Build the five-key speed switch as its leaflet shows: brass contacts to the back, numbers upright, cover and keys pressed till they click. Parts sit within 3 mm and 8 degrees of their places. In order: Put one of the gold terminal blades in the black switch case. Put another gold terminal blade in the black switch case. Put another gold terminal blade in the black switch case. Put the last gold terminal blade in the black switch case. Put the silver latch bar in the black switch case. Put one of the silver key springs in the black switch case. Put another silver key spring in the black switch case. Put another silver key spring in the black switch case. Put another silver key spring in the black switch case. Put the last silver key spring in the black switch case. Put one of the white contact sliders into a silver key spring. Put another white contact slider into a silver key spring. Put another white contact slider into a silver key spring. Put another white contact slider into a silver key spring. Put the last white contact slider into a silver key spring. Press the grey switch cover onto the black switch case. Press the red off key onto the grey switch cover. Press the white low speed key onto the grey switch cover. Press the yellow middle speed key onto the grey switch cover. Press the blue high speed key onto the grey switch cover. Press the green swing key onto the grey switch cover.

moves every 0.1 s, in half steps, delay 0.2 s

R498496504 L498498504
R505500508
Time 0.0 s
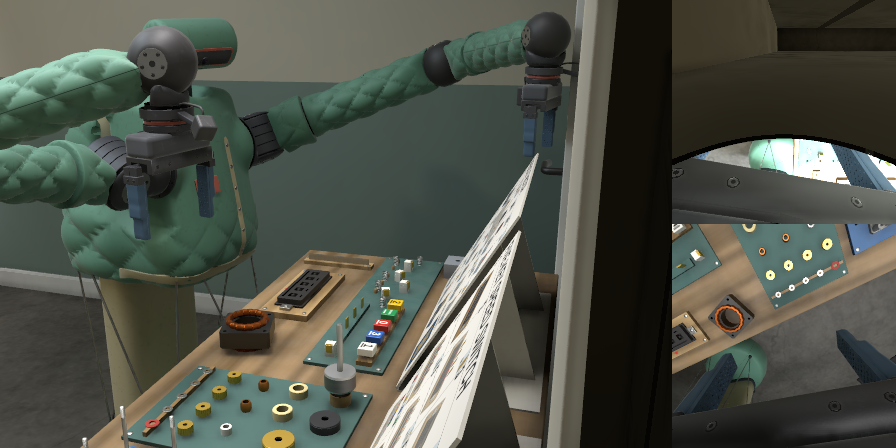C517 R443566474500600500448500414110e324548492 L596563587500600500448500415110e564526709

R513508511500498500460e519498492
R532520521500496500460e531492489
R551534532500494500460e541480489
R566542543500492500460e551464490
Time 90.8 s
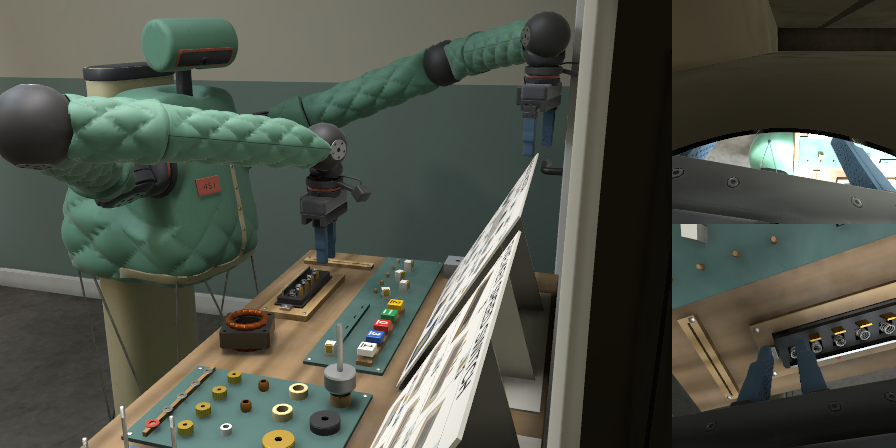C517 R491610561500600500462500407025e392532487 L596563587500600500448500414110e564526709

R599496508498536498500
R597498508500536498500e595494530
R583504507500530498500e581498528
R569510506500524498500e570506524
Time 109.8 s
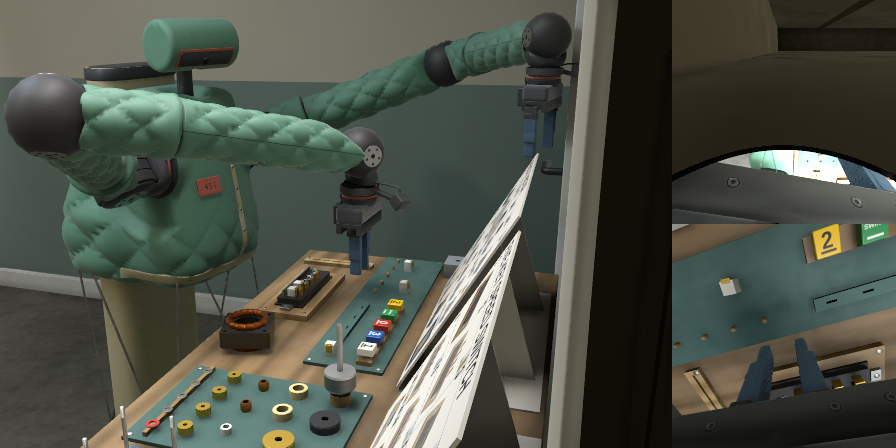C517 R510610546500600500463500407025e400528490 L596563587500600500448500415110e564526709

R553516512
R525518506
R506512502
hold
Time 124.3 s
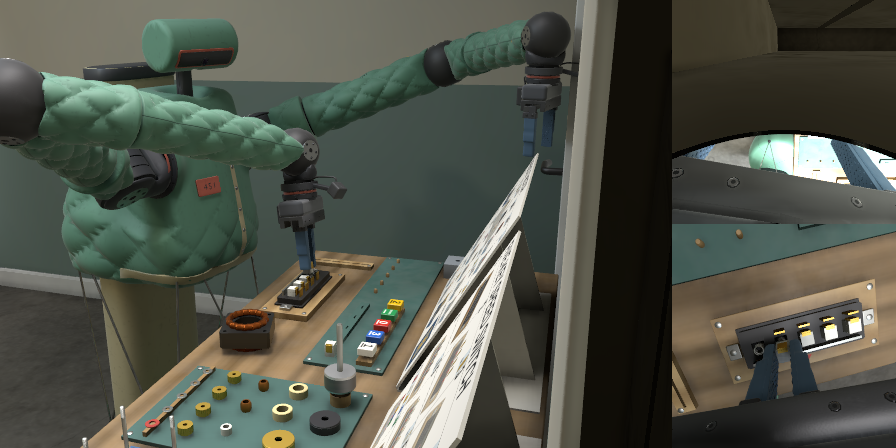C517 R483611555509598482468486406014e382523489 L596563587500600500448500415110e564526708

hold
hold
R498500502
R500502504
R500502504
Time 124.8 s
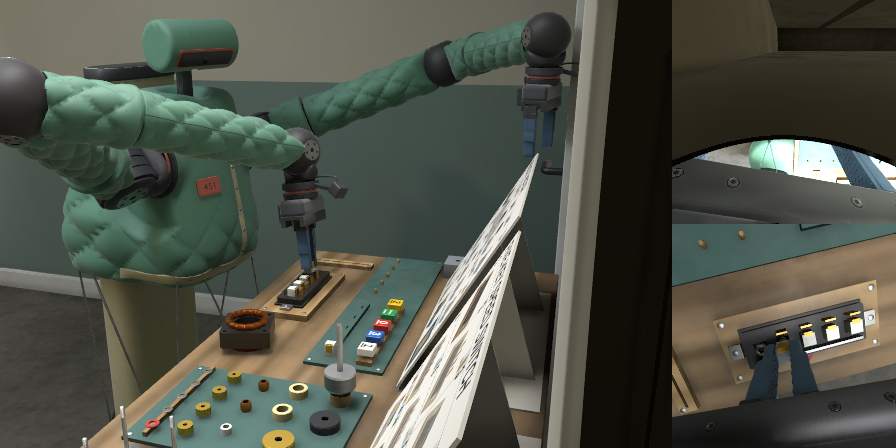C517 R483611555509598482468486406014e383523489 L596563587500600500448500415110e564526708

R500502502
R502500498
R504498496502500502500
R504498496510500505500
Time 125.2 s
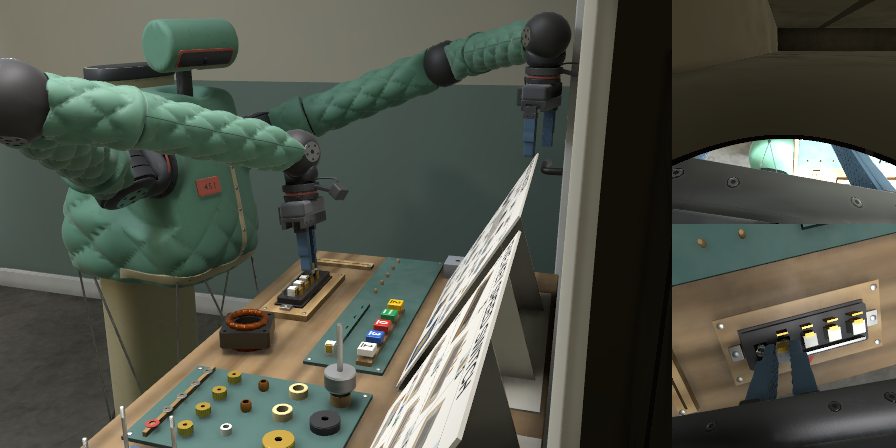C517 R483612555509598482468486406014e384524489 L596563587500600500448500415110e564526708

R502500498519500509500
R500502500515500507500
R498504502506500503500
hold
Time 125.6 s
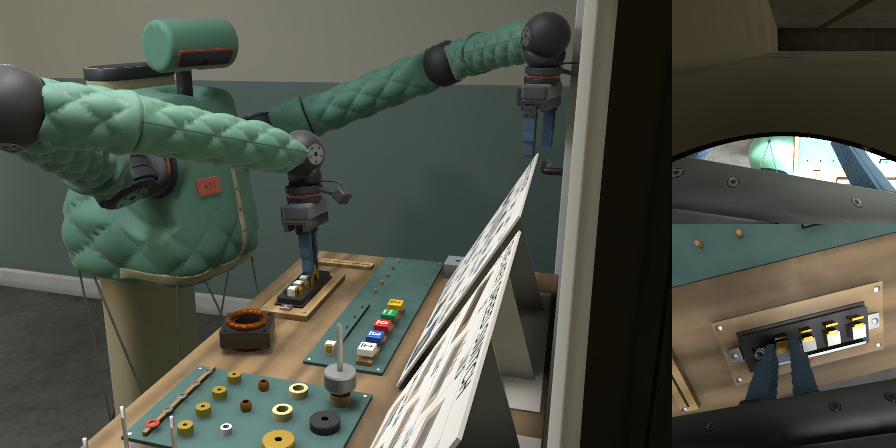C517 R484612554506599487469490406014e382526488 L596563587500600500448500415110e564526708

hold
hold
hold
R500500502
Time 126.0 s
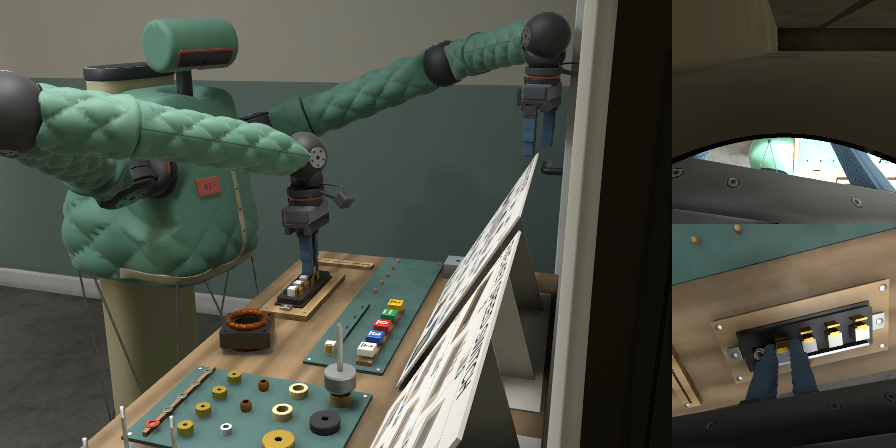C517 R484613554504600492469494405014e382527488 L596563587500600500448500415110e564526708

R500502502
R500504502
R500502504
R498500506e512496501
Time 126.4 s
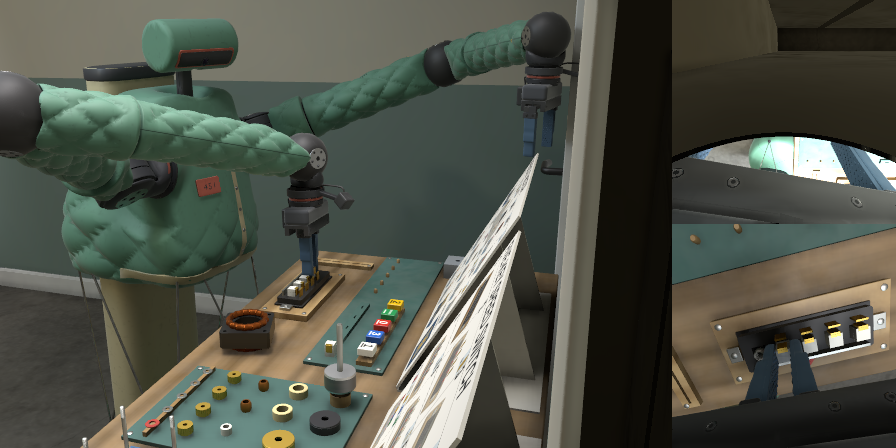C517 R484614554503600493469494405014e382528488 L596563587500600500448500415110e564526708

R497500508500500500500
R497504506508500505500
R498506502517500509500
R500504502515500507500
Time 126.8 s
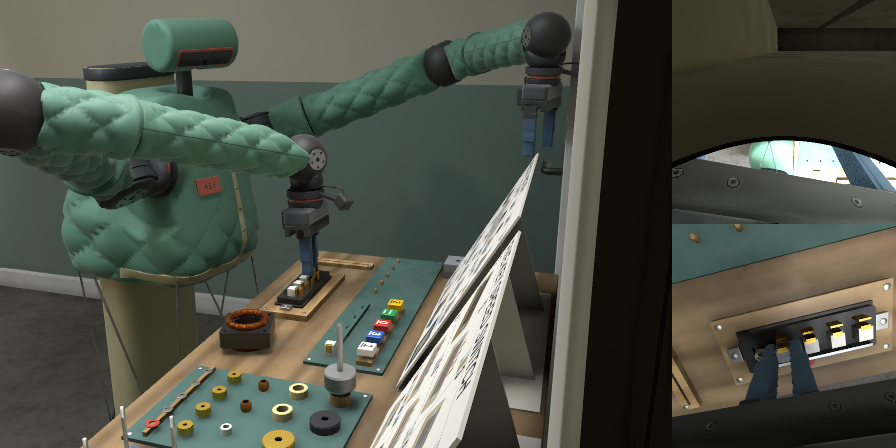C517 R484614554504600492469494405014e383527488 L596563587500600500448500415110e564526708

hold
hold
hold
hold
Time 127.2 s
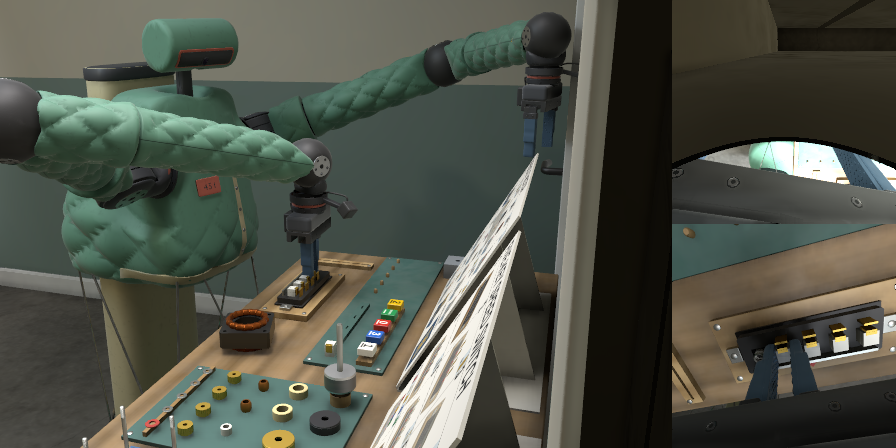C517 R484616554499600500469500405014e382530487 L596563587500600500448500415110e564526709

R500500502500500500510
R500500502500500500504
hold
hold
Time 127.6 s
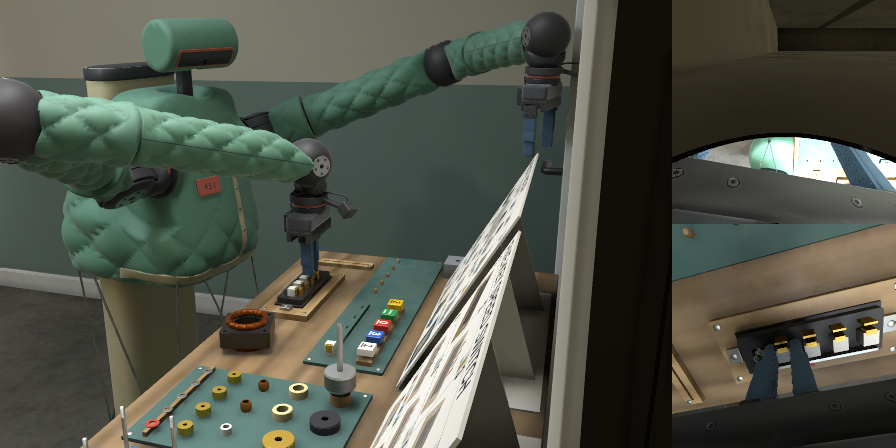C517 R484616554499600500469500405014e382530487 L596563587500600500448500415110e564526709

hold
hold
hold
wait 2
R498484504
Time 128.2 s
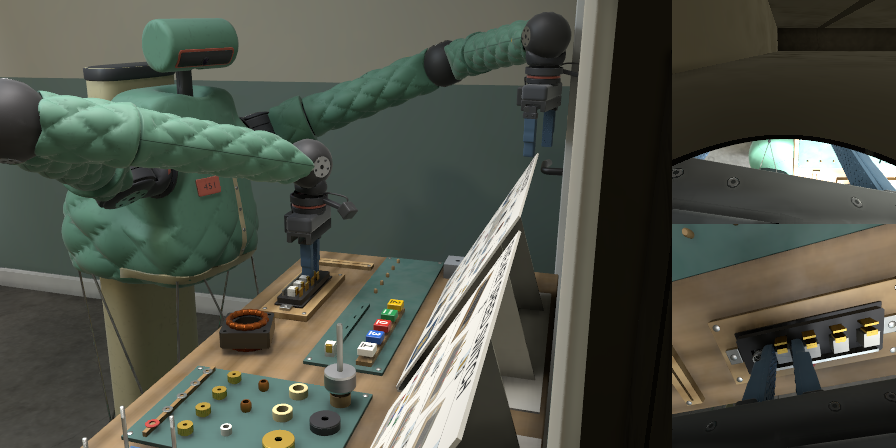C517 R484616554499600500469500405018e382530487 L596563587500600500448500415110e564526709

R500474500500502500500
R501468488500510500500
R504470472500520500507e488496501
R509478443500538500500e482500499
R513488419500556500500e478510496
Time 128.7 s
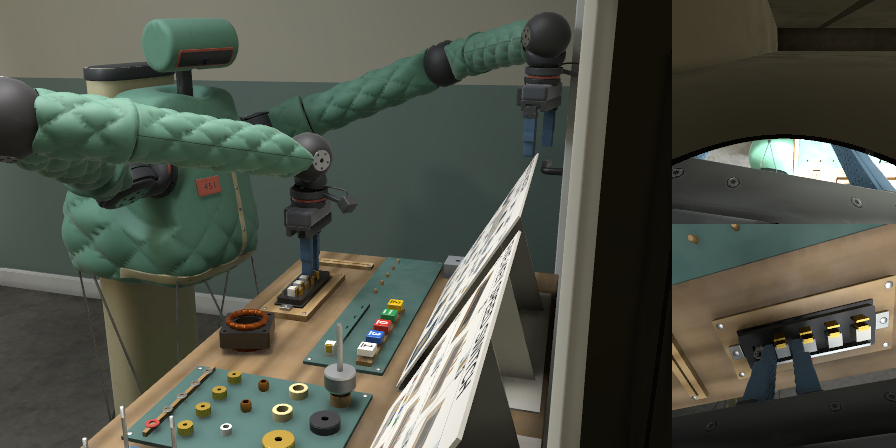C517 R484612553499600500466500406018e381529487 L596563587500600500448500415110e564526709

R516496404500564500500e477520492
R518496400498566500500e483542485
R518498396498570500500
R516498398498570500500
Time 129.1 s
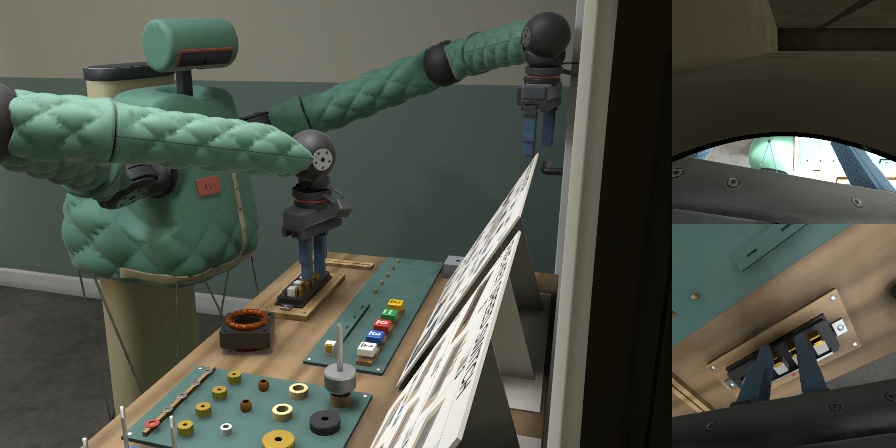C517 R487610538500600501436500423025e374530486 L596563587500600500448500415110e564526708

R516496398498568498500
R518496398498568498500
R518496398498570500500e507526491
R516498402498568500500
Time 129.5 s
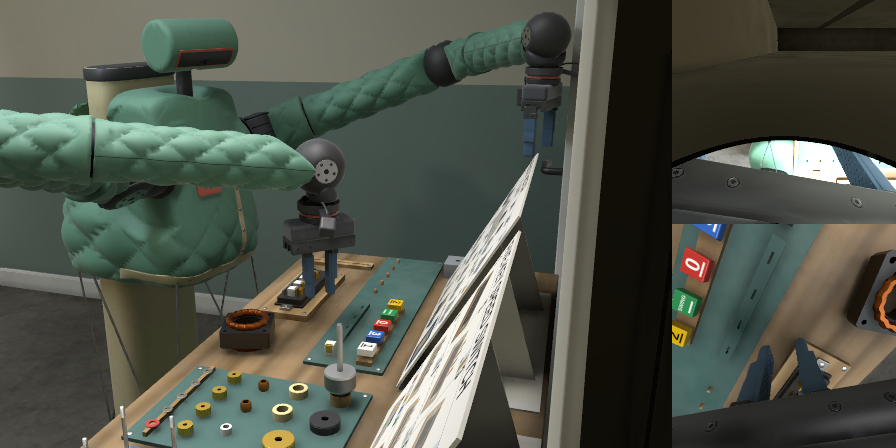C517 R490610518499600501409500458025e369537484 L596563587500600500448500415110e564526709

R514504407498564500500
R513508419498554500500
R510514447498532498500
R504518478498510498500
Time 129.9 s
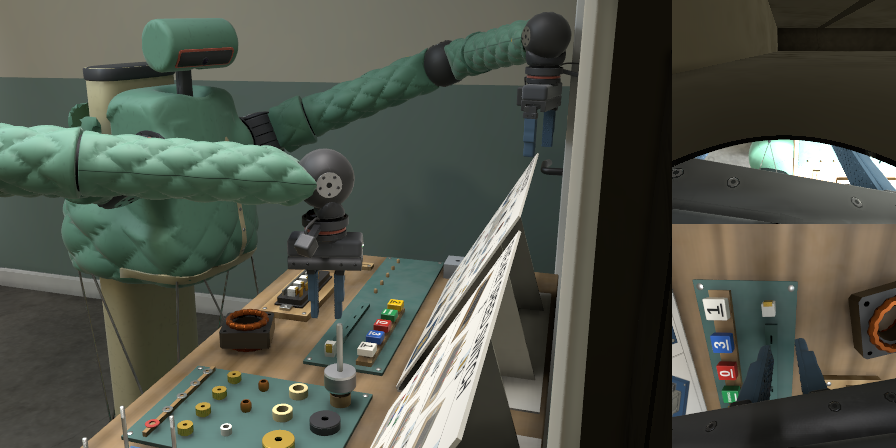C517 R494610494500600501401500512025e368541483 L596563587500600500448500415110e564526709

R500512494
hold
hold
R500496504500500500500
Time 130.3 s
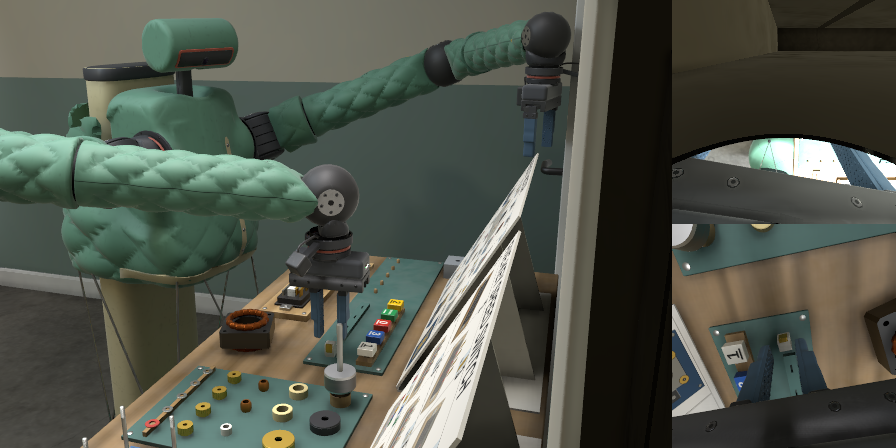C517 R495614487500600500404500526025e369543483 L596563587500600500448500415110e564526709

hold
R498504504
R498512504
R498518502500502500500
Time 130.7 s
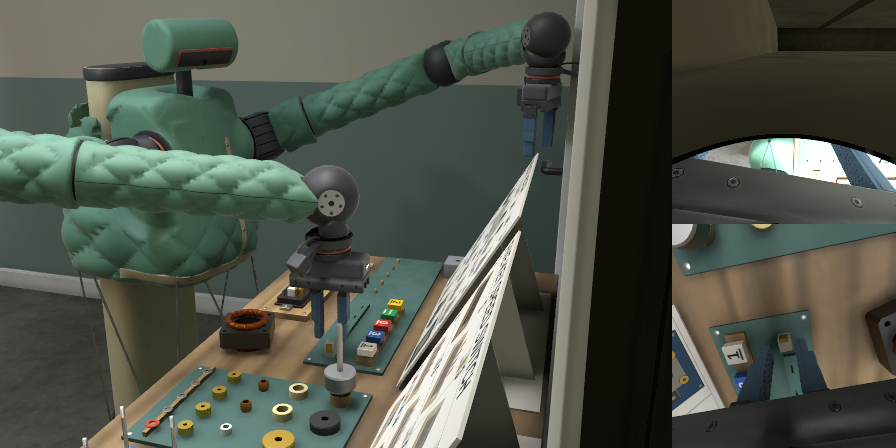C517 R495614487500600500404500526025e369543483 L596563587500600500448500415110e564526709

R498518502
R498514502
hold
hold
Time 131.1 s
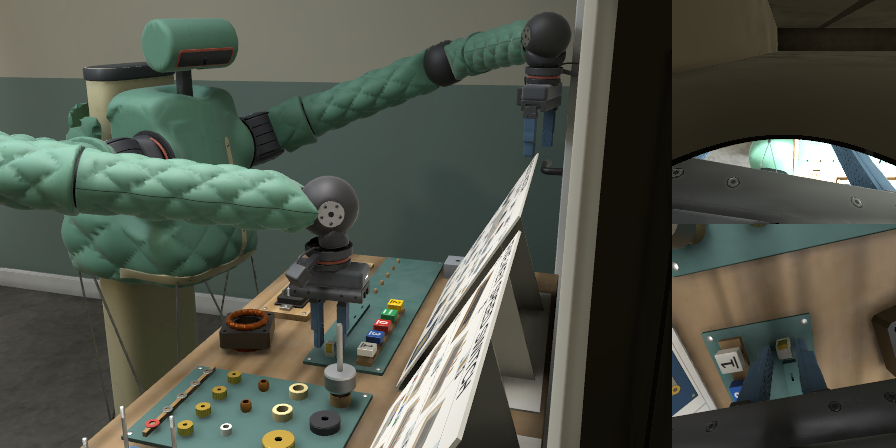C517 R495618487500600500404500527025e369544482 L596563587500600500448500415110e564526709

R500496504500500500484
hold
hold
R498496502
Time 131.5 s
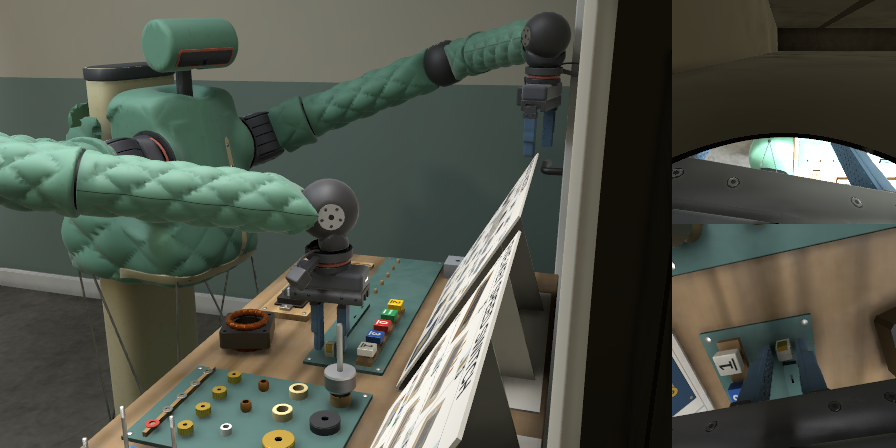C517 R495619487500600500404500527025e369545482 L596563587500600500448500415110e564526709

hold
hold
hold
R498484502e516488503
R498470502e514486503
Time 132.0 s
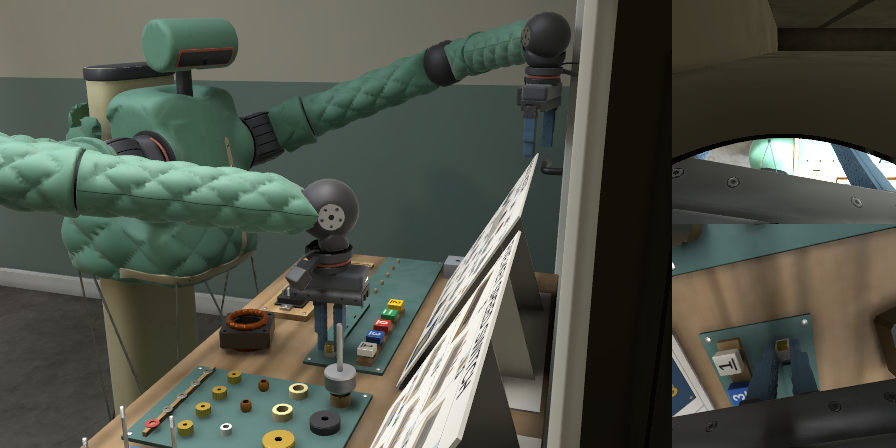C517 R495619487500600500404500527014e369545482 L596563587500600500448500415110e564526709

R499450508498492500500e512486503
R497442518498484500500e510486503
R494450547496470498500e508486503
R490468573494456498500e510488503
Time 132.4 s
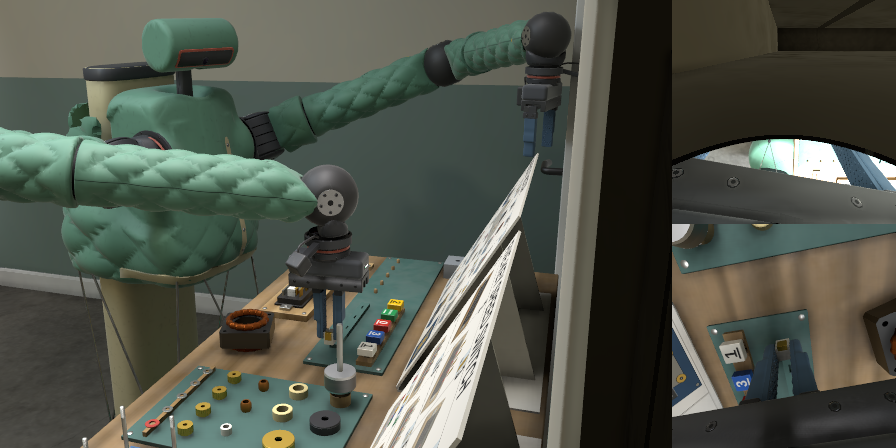C517 R495612488500600500403500523014e369542483 L596563587500600500448500415110e564526709

R488484593492446499500e510494501
R486494601494442498500e514496501
R487496605492440501500e520492500
R487496607492440501500e528488502
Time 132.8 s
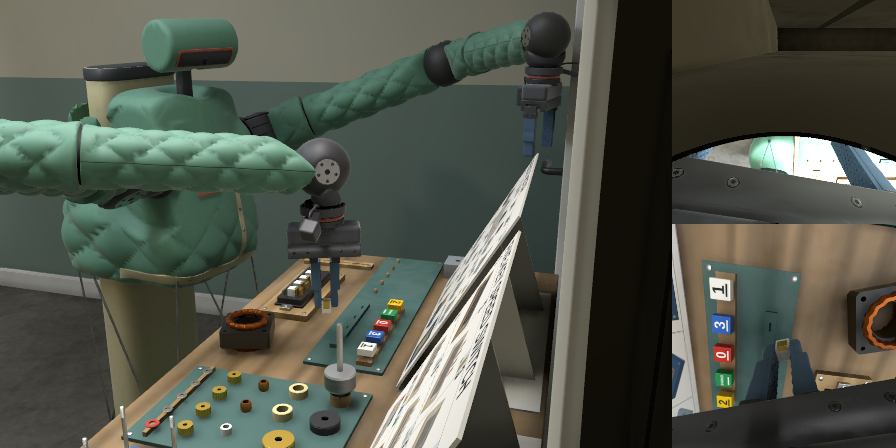C517 R493607503502600495400502491014e367540484 L596563587500600500448500414110e564526709

R487496609492440501500e532484503
R485496608492440503500e537482505
R485496608490440503500e545480506
R485498610490438505500e555478508
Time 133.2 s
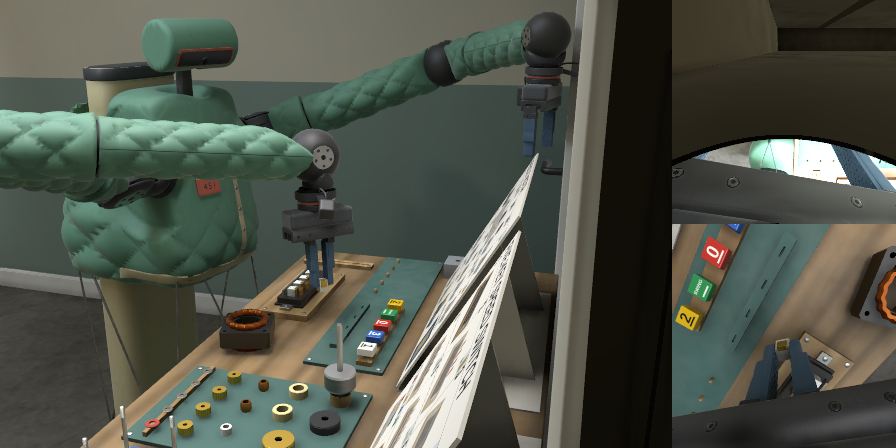C517 R490607525505599490414500450014e370537484 L596563587500600500448500415110e564526709

R485498606490440505500e559476509
R486498603490442505500e563474511
R488502595490448505500e565476513
R489510585490454505500e567482513
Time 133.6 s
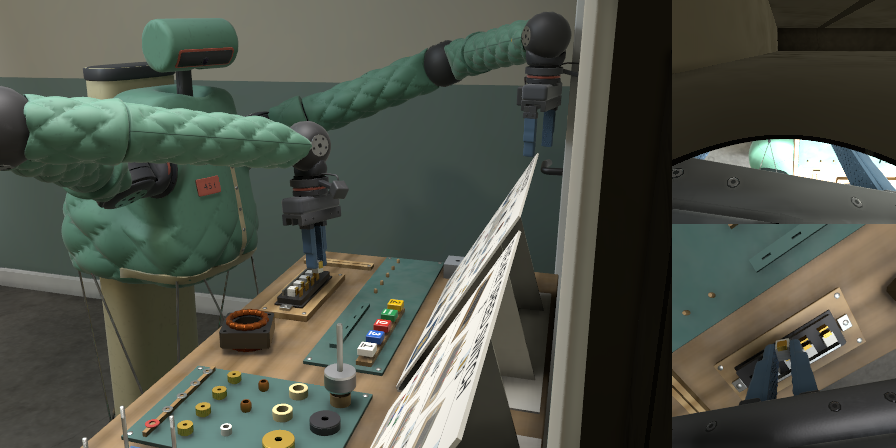C517 R487607547507599485444492418014e378532486 L596563587500600500448500415110e564526709

R493516557494472502500e551494508
R494518529
R497512510
R498502504502500500500
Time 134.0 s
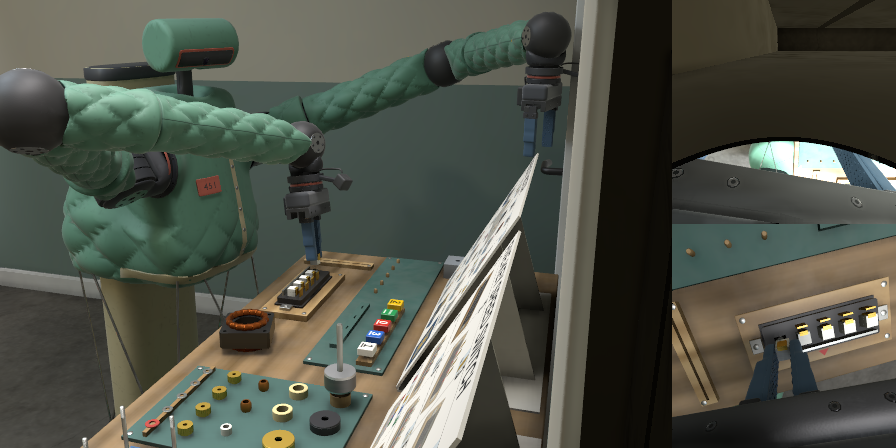C517 R485610561509598482468486406014e390527488 L596563587500600500448500415110e564526708

hold
hold
R498500502
R498502502498500502500
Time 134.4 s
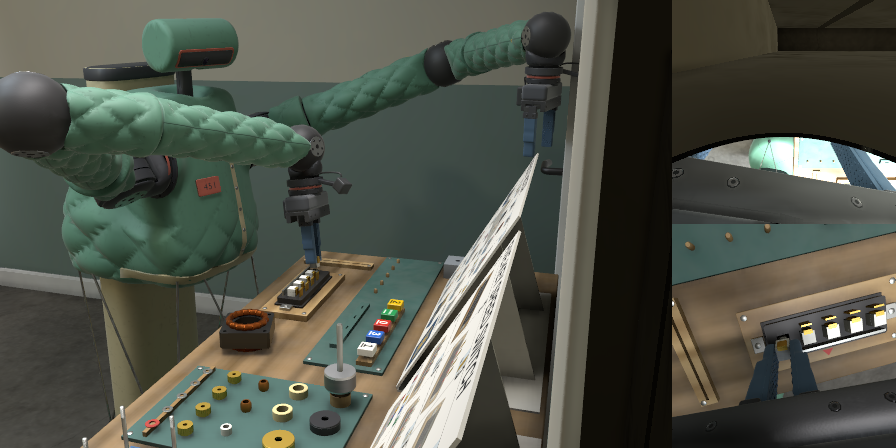C517 R485611562509598483468487406014e390528488 L596563587500600500448500415110e564526708

R498502502
R500502502
R502500498
R503498494502500500500
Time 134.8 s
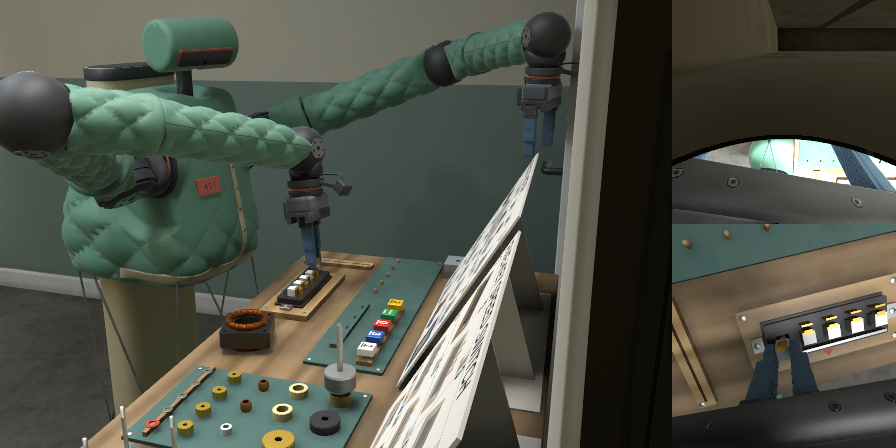C517 R485612562508598482468486406014e391528488 L596563587500600500448500414110e564526709

R503498494510500505500
R502500498519500509500
R500502500515500507500
R498504502
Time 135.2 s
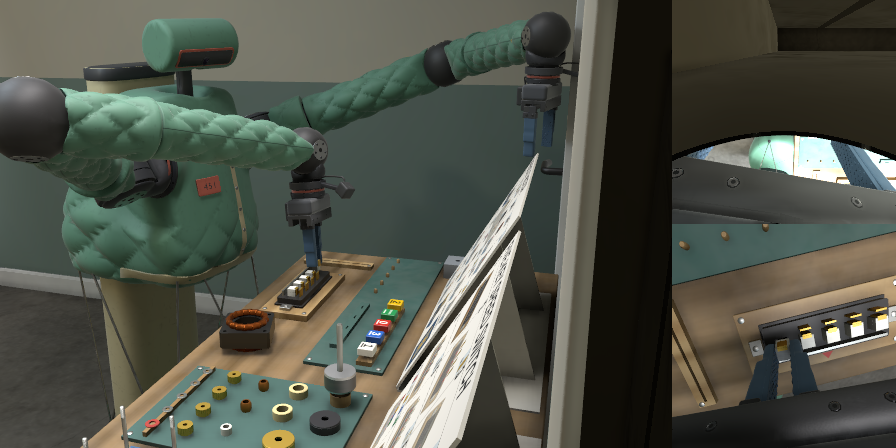C517 R486612561506599488469490405014e390529487 L596563587500600500448500415110e564526708

hold
hold
hold
hold
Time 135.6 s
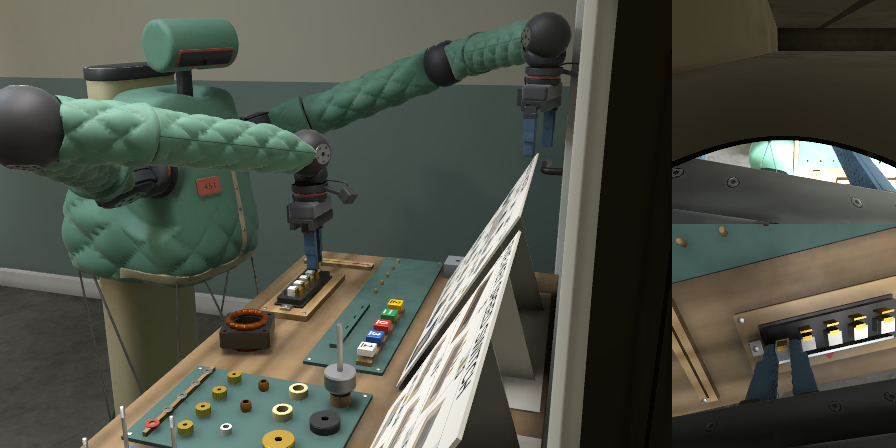C517 R486613561504600492469494405014e389532486 L596563587500600500448500415110e564526708

R500500502
R500502502
R500502502
R498502502
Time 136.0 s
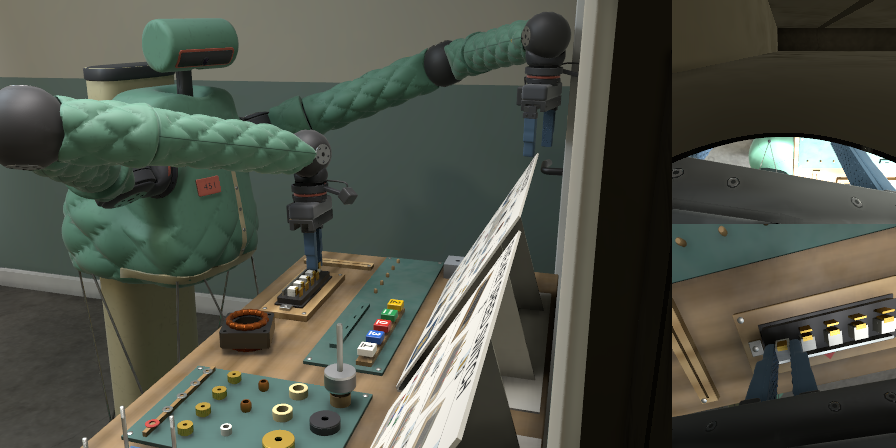C517 R486613561504600492469494405014e389532486 L596563587500600500448500415110e564526708

R497502506
R497502508500500500500
R498502506508500505500e508508497
R500504502517500509500
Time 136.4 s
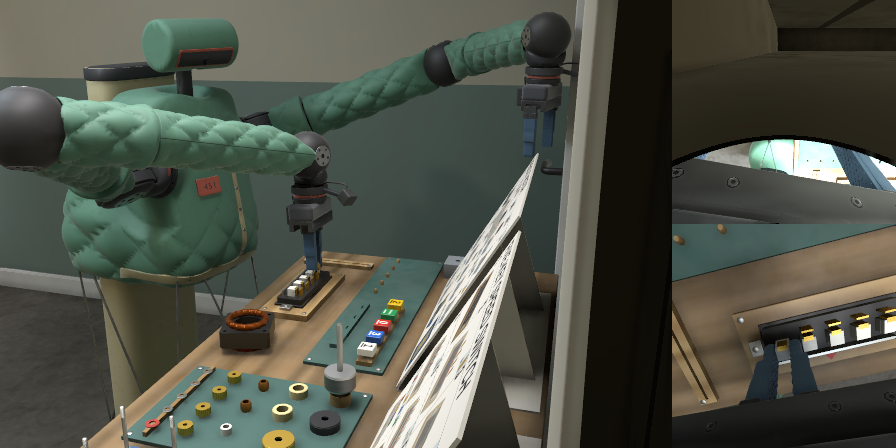C517 R485614561504600492469494405014e389532486 L596563587500600500448500415110e564526708

hold
R498498502504500502500
hold
hold
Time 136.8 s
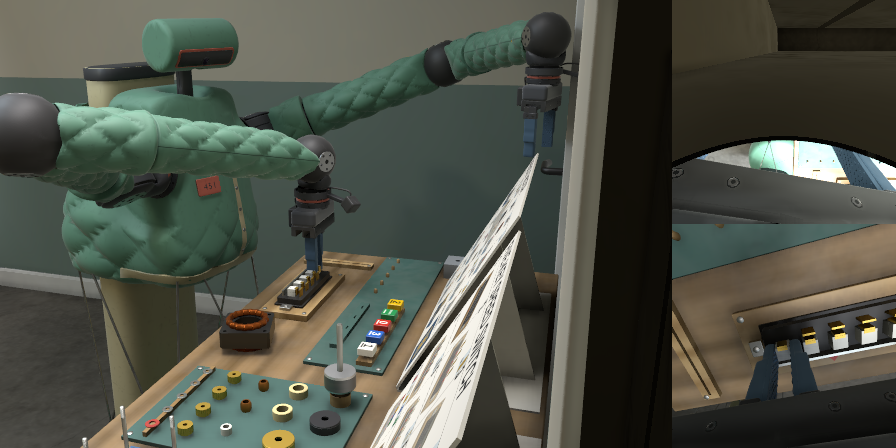C517 R486615561500600500469500405014e388534486 L596563587500600500448500415110e564526709

R500500502
R500502502500500500510
R500500502500500500504
hold
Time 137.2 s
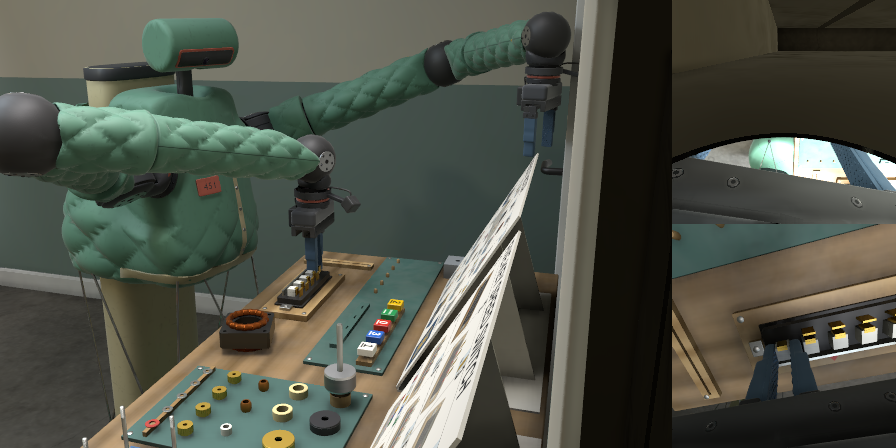C517 R486615561500600500469500405014e388534486 L596563587500600500448500415110e564526709

hold
R498498502
hold
hold
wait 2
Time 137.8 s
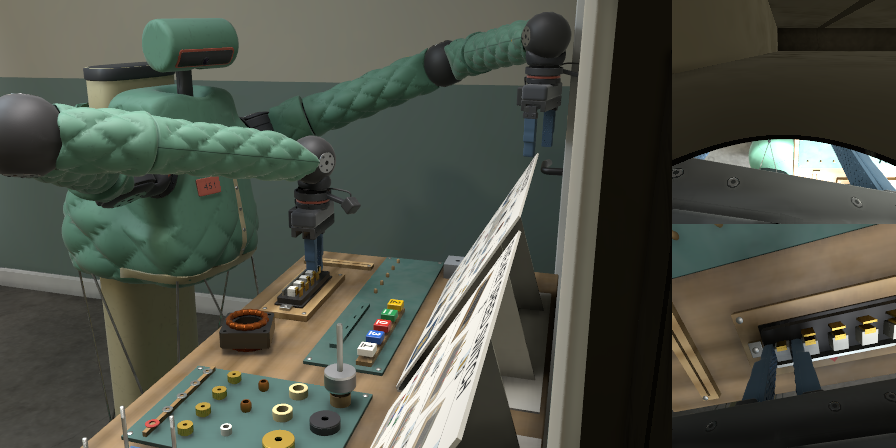C517 R485616561500600500469500405018e388535485 L596563587500600500448500415110e564526709

R500484502 L494506500500498500473
R500468502 L486518495500496500500
R498442498500504500500e493480507 L473540488500494500500
R495422490500508500500e481474508 L462556483500492500500
R490418471500510500500e464484503 L454570478500490500500
R482430449500512500500e450498498 L450576476498488500500
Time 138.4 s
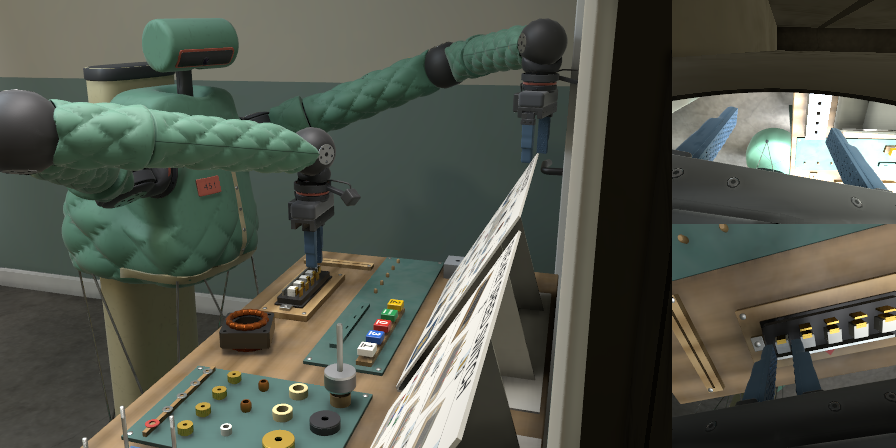C517 R485610561500600500468500405018e386532486 L593567585500600500450500413087e564528708

R474448426500512500500e435516493 L446584472498486500500
R471464410500512500500e429530490 L446584472500486500500
R468474402500514502500e431534492 L446584472500486500500
R468476400498514502500e435534493 L450580476500486500500
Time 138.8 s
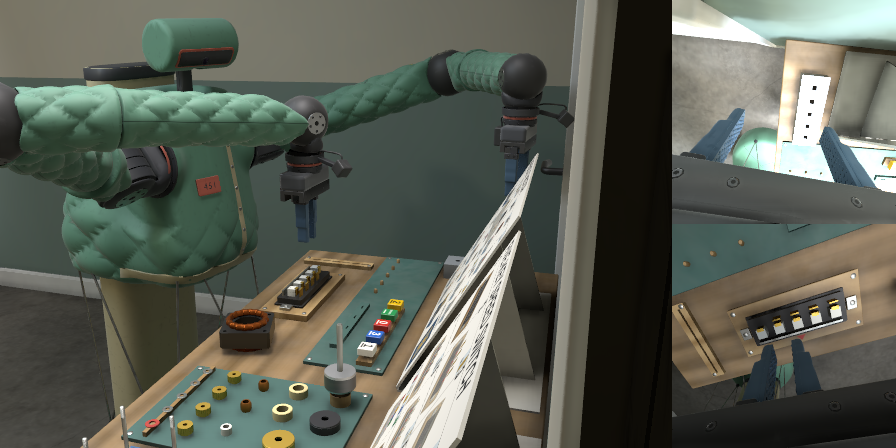C517 R482595550500600500461500408018e374531486 L583583580500600500458500409083e566533706

R468476404498514500500e440532497 L458578481498490500500
R468474404498514500500 L467568485498492500500
R466474400498514500500 L481554493
R466474398498514500500 L492534499
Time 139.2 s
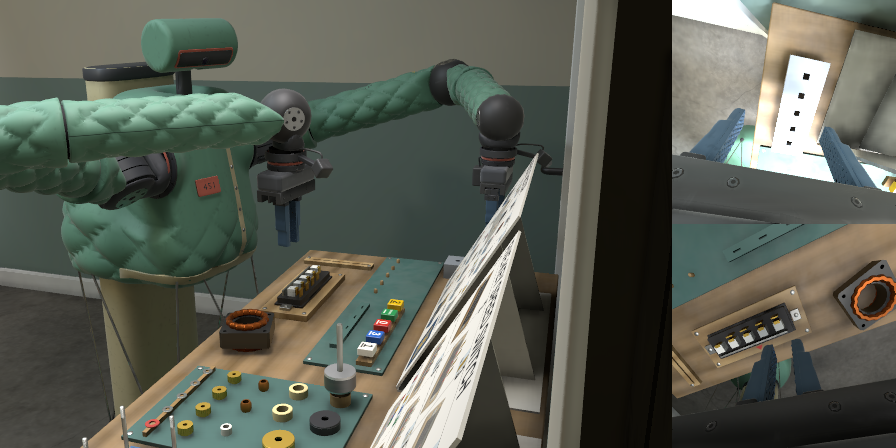C517 R476591532500600501453500412018e357538485 L574599575500600501466501406083e567538701

R466476398498514500500e456528502 L500514504
R468476402498512500500e464520503
R468474400498514500500e468520503
R468474402498514500500e478518502 L498496502
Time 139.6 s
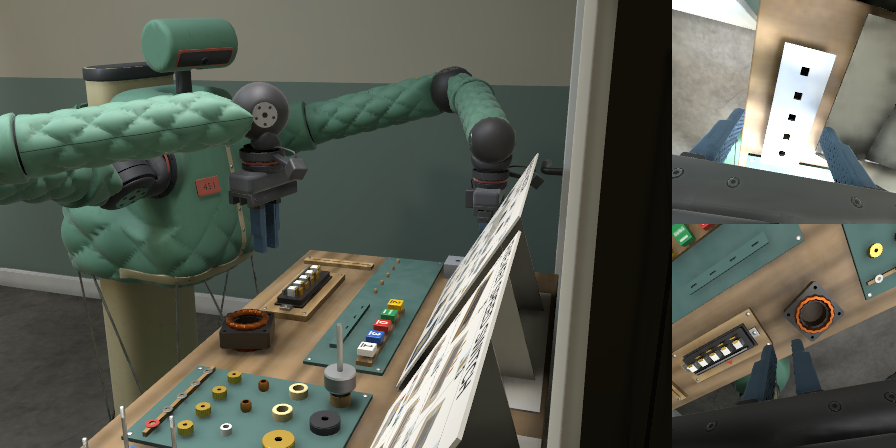C517 R468586508500600501443500418018e345546485 L570610573500600500469500405083e568542699

R468474402498514500500e482510503
R468474402498512502500
R466474400498514502500
R468476404498514500500
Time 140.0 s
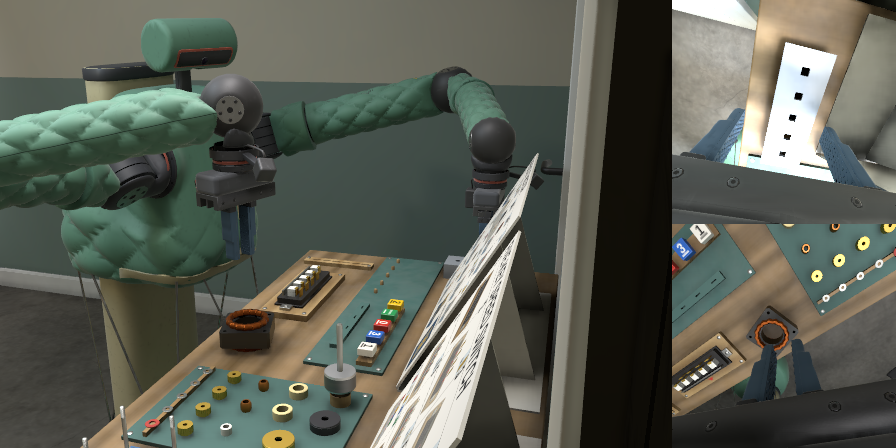C517 R461582487500600500436501424018e337550486 L570610573500600500468500405083e568542700

R471476410498512500500
R473478416498510500500
R481484443498508500500e506490500
R487488465498506500500e508488499
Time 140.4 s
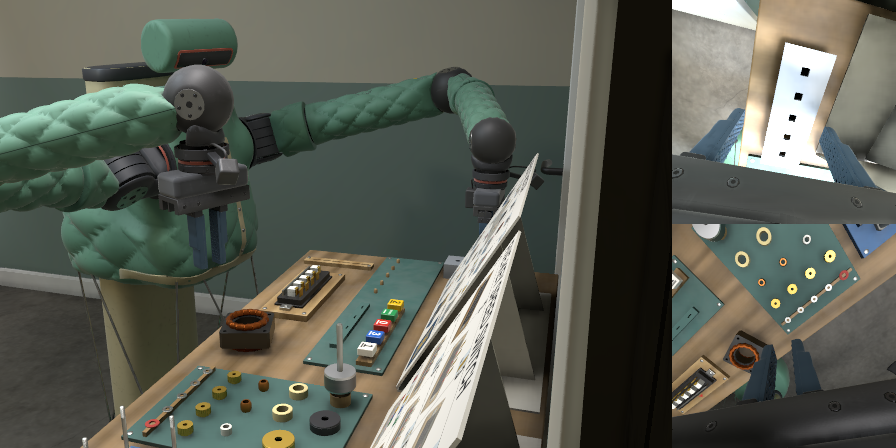C517 R455577465500600500429500430018e334553487 L570610573500600500468500405083e568542700

Re514492497
R498494498
R500496502500500500500
hold
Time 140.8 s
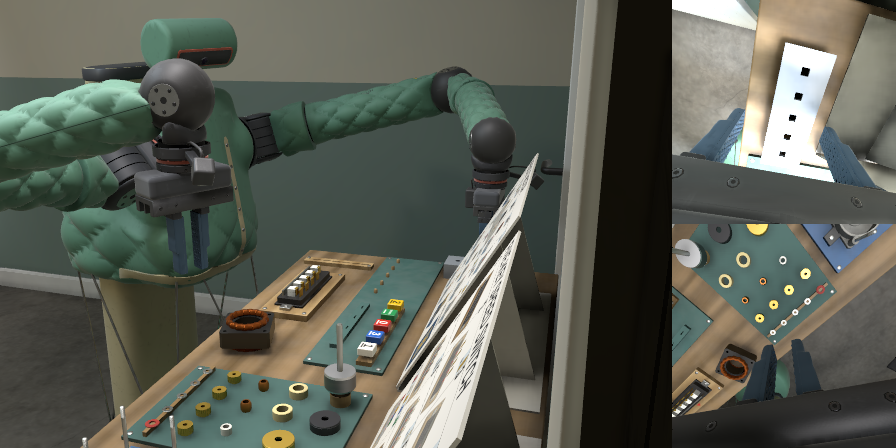C517 R452575456500600500426500433018e333553487 L570610573500600500468500405083e568542700

hold
hold
L498494504
R498494504
hold
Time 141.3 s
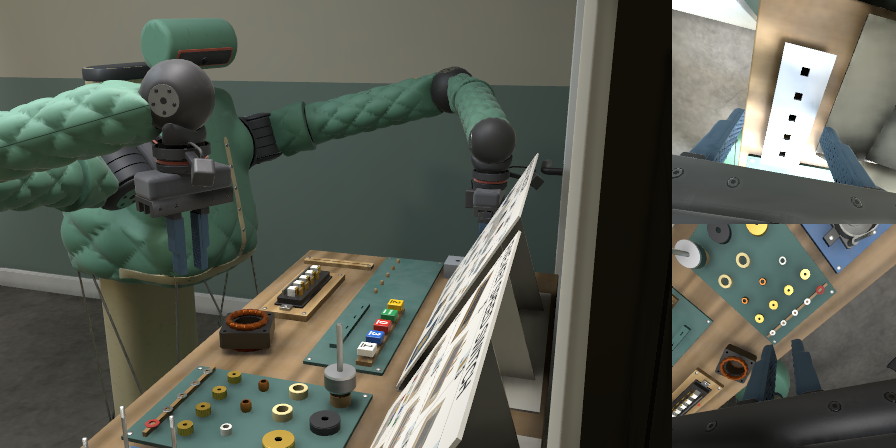C517 R452575456500600500426500433018e333553487 L570610573500600500468500405083e568542700

hold
R500496504
L500496504
L500500504
L498508504
